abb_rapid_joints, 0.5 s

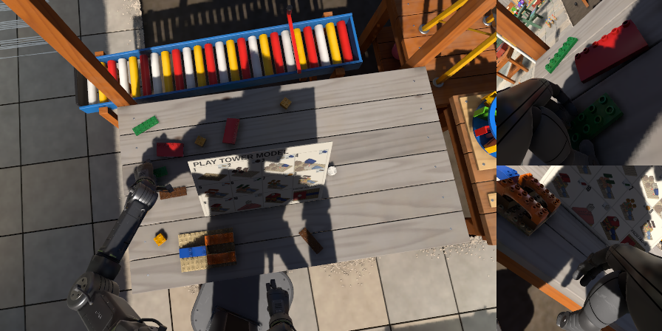R joints -27 27 -55 135 -28 -68 35, 191 -23 848, -1 -1 -100, 90 43 -1, 42, tips 13 12 105, 19 67 106, 5 67 105, -8 34 55, -18 33 50. L joints -10 46 -7 83 14 -45 58, 412 507 761, 0 0 -100, -76 -64 0, 22, tips 14 -16 91, 14 -63 91, 5 -37 62, -8 -34 56, -18 -33 50. Torso joints 813. Base. Camera 370 140 1933, 17 5 -98, 37 -93 1
T_ROB_R: MoveAbsJ [-26.5,26.6,-55.2,134.7,-28.1,-67.7,34.8], vmax, fine, tool0;
T_ROB_R: g_MoveTo 42.4;
T_ROB_R: Set_thumb [12.9,11.9,104.8];
T_ROB_R: Set_index [19.5,66.9,105.5];
T_ROB_R: Set_middle [5.4,66.8,105.2];
T_ROB_R: Set_ring [-8.2,33.8,55.4];
T_ROB_R: Set_little [-18.1,32.9,50.2];
T_ROB_L: MoveAbsJ [-9.9,46.0,-6.7,82.6,13.6,-44.7,58.0], vmax, fine, tool0;
T_ROB_L: g_MoveTo 21.7;
T_ROB_L: Set_thumb [13.6,-15.7,90.6];
T_ROB_L: Set_index [13.6,-63.4,91.3];
T_ROB_L: Set_middle [5.5,-36.6,62.0];
T_ROB_L: Set_ring [-8.3,-33.9,55.7];
T_ROB_L: Set_little [-18.0,-32.8,50.4];
Set_torso [813.4];
Set_base [0.0,0.0,0.0];

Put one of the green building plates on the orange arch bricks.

T_ROB_R: g_MoveTo 42.3;
T_ROB_R: Set_thumb [12.8,11.7,104.8];
T_ROB_R: Set_index [19.5,67.6,105.4];
T_ROB_R: Set_middle [5.6,66.7,105.2];
T_ROB_R: Set_ring [-8.2,34.0,54.9];
T_ROB_R: Set_little [-18.0,32.9,50.3];
T_ROB_L: MoveAbsJ [-9.6,45.5,-6.9,82.0,13.0,-44.4,58.0], vmax, fine, tool0;
T_ROB_L: g_MoveTo 17.1;
T_ROB_L: Set_thumb [14.2,-17.5,90.6];
T_ROB_L: Set_index [14.3,-57.1,91.3];
T_ROB_L: Set_middle [5.7,-36.6,62.1];
T_ROB_L: Set_ring [-8.4,-33.9,55.1];
T_ROB_L: Set_little [-18.0,-32.7,49.4];
